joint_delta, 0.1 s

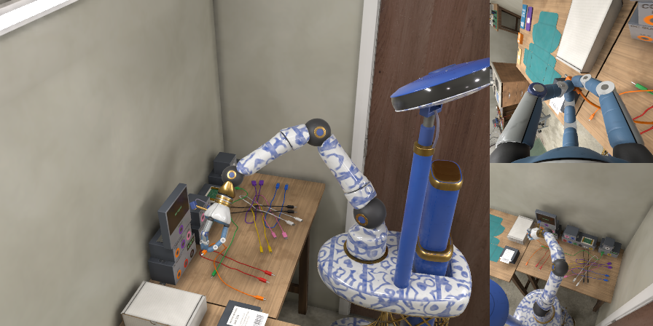R joints 30 36 56 96 17 36 111, 583 251 1053, 23 69 -68, -24 -64 -73, 1, tips 0 -3 142, 11 3 146, -11 2 146. Torso joints 508. Base. Camera 140 1453 2189, 20 -82 -54, -98 -21 -4

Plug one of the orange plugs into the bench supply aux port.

R471471454617539309560501t500506497i479493487m520492487 B500500500
